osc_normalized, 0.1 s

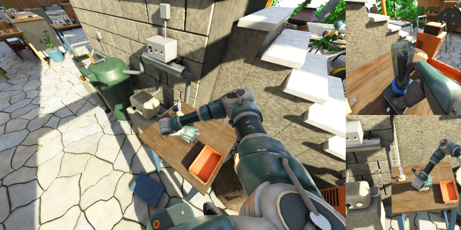R 483 -259 80, 45 -33 -83, -59 -81 1, 73, tips 15 2 125, 23 91 126, 6 91 126, -10 40 66, -22 40 59. Base. Camera 128 -29 688, 63 -21 -75, -32 -95 0

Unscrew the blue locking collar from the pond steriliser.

[0.002, 0.005, -0.001, -0.006, 0.004, -0.249, -0.53, 0.000, 0.000, 0.000, 0.000, 0.000, 0.000, 0.000, 0.000, 0.000, 0.000, 0.000, 0.000, 0.000, 0.000, 0.000, 0.000, 0.000, 0.000]
